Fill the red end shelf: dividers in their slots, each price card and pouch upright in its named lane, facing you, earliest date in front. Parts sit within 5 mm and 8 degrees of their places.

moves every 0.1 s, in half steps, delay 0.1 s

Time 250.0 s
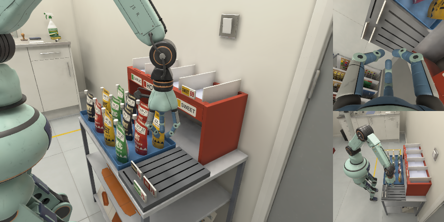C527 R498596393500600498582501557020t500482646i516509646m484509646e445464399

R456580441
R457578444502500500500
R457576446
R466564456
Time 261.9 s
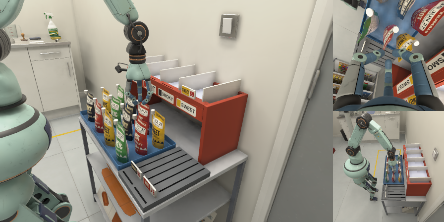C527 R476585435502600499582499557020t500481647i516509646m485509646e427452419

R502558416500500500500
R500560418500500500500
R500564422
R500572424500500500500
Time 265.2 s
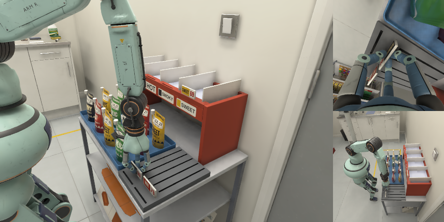C527 R476634398500600496582502557007t500487648i507505648m489507647e459486403

R500498500t500521488i478485481m523486484
R500484500i480486483m519487486
R500470500498500500500m520488485
R502462504
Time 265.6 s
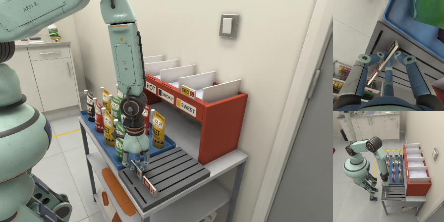C527 R476632398500600496582502557001t500489646i505504646m494505644e458484403

R507456509i481486484
R514440517i479486483
R522426526
R527416535
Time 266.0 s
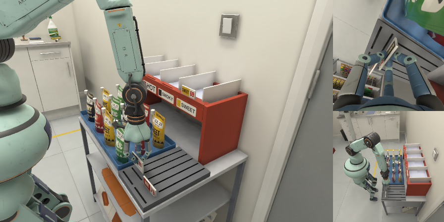C527 R478622400500600496582502557001t500489646i505505646m494505644e453475405

R528412539
R530410543498500498500
R530414545
R532412547498500498500
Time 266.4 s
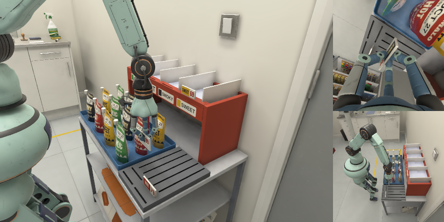C527 R484603408501600495582502557001t500489646i505505646m494505644e443463409

R530416547
R529418549498500500500
R531418553498500500500
R532420559498500498500
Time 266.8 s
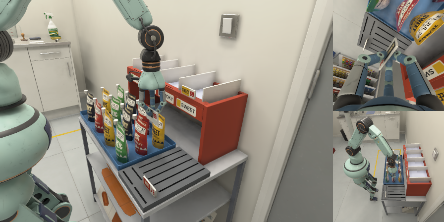C527 R490584419502600493582502557001t500489646i505505646m494505644e433455413

R530428563498500498500
R531432571
R529442577498500500500
R527456589498500498500
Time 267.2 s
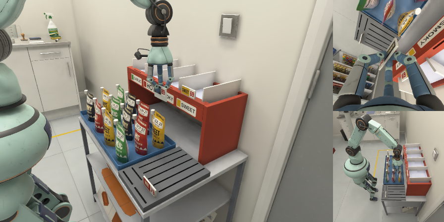C527 R497567433504600492582502557001t500489646i505505646m494505644e428452417

R525472595498500498500
R521490596
R519504594
R512514580500500498500
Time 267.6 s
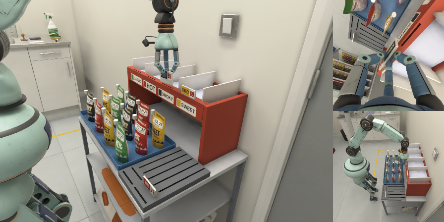C527 R502560453504599490582502557001t500489646i505505646m494505644e431457426

R506518559
R503520534
R501520510500500500500
R500510502
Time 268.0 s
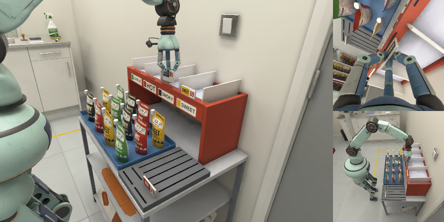C527 R504564467505599489582502557001t500489646i505505646m494505644e434463433

R500504500
hold
hold
hold
R498510500498500502500
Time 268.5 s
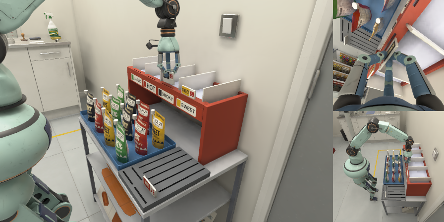C527 R504565467505599489582502557001t500489646i505505646m494505644e434464433

R496518502498500504500
R496518502498500504500
R498512502498500500500
R498510504
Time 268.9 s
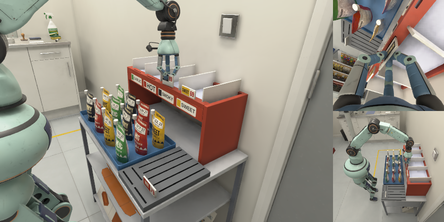C527 R504568467503599488582504557001t500489646i505505646m494505644e436466434

R498508504
R500510502502500502500
R502512498506500505500
R503516494509500507500
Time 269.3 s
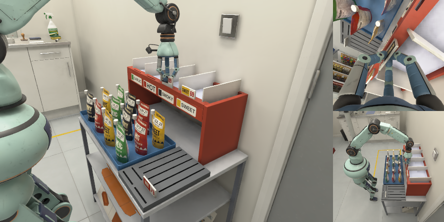C527 R503571468503599488582505557001t500489646i505505646m494505644e436467435

R505520494511500507500
R504514496508500505500
R502506498504500502500
hold
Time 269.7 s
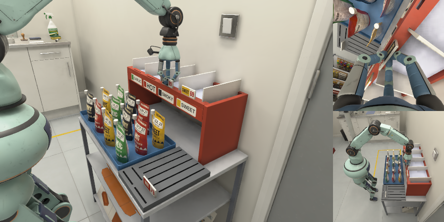C527 R504573467498600495582504557000t500489646i505505645m494505644e438468433

hold
Rt500510495i489493493m510493494
Rt500501500i499500500m501500500
Rt500498500i502501500m498501500
Rt500496500i503502500m496502500
Rt500493499i508504499m494503500
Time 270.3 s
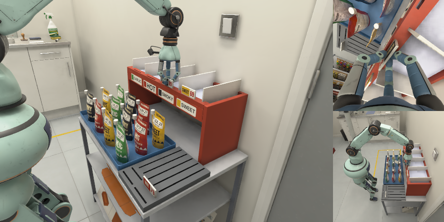C527 R504574467498600495582504557005t500487647i507506646m493506645e439468433

Rt500493499i508503500m494503501
Rt500496500m494502502
Rt500499500i504501501
R500490500m497501501
